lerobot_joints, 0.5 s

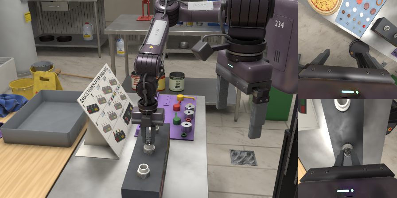R joints 93 26 -116 89 -65 3 89, 497 -125 962, 0 0 -100, -90 44 0, 21. L joints -19 139 27 99 -81 45 123, 457 344 1296, 0 0 -100, 0 -100 0, 110. Torso joints 861. Base. Camera 774 817 1601, -26 -86 -44, -96 29 -2
{"right_j1.pos": 92.8, "right_j2.pos": 26.2, "right_j3.pos": -116.3, "right_j4.pos": 88.7, "right_j5.pos": -65.0, "right_j6.pos": 3.0, "right_j7.pos": 88.7, "right_grip.pos": 19, "left_j1.pos": -18.5, "left_j2.pos": 139.1, "left_j3.pos": 27.5, "left_j4.pos": 99.1, "left_j5.pos": -81.0, "left_j6.pos": 45.0, "left_j7.pos": 123.1, "left_grip.pos": 100, "t1.pos": 861.4, "forward.pos": 0.0, "left.pos": 0.0, "turn_left.pos": 0.0}

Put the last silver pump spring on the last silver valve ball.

{"right_j1.pos": 92.4, "right_j2.pos": 26.3, "right_j3.pos": -116.4, "right_j4.pos": 88.7, "right_j5.pos": -64.6, "right_j6.pos": 2.6, "right_j7.pos": 88.6, "right_grip.pos": 30, "left_j1.pos": -18.5, "left_j2.pos": 139.1, "left_j3.pos": 27.5, "left_j4.pos": 99.1, "left_j5.pos": -81.0, "left_j6.pos": 45.1, "left_j7.pos": 123.1, "left_grip.pos": 100, "t1.pos": 861.4, "forward.pos": 0.1, "left.pos": 0.1, "turn_left.pos": 0.0}
